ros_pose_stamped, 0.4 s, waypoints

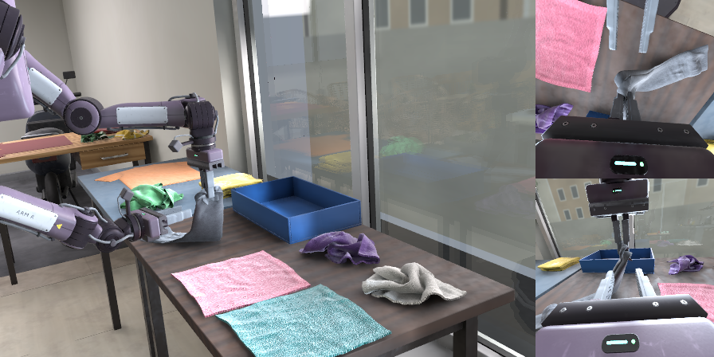R 440 -42 134, 98 19 0, 19 -98 0, 39. L 525 -24 165, 0 0 -100, -19 98 0, 4. Base. Camera 49 -1334 544, 43 87 -25, 88 -46 -8
right_pose: {position: {x: 0.4399, y: -0.0424, z: 0.1338}, orientation: {x: -0.702, y: -0.069, z: -0.705, w: 0.068}}
right_gripper: {position: 0.0385}
left_pose: {position: {x: 0.5248, y: -0.0244, z: 0.1649}, orientation: {x: 0.096, y: -0.995, z: 0.000, w: 0.000}}
left_gripper: {position: 0.0043}
base: {forward: 0.0000, left: 0.0000, turn_left: 0.000}

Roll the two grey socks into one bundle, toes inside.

right_pose: {position: {x: 0.4525, y: -0.0355, z: 0.1378}, orientation: {x: -0.702, y: -0.069, z: -0.706, w: 0.068}}
right_gripper: {position: 0.0415}
left_pose: {position: {x: 0.5253, y: -0.0249, z: 0.1652}, orientation: {x: 0.098, y: -0.995, z: 0.000, w: 0.000}}
left_gripper: {position: 0.0000}
base: {forward: -0.0001, left: -0.0001, turn_left: 0.000}
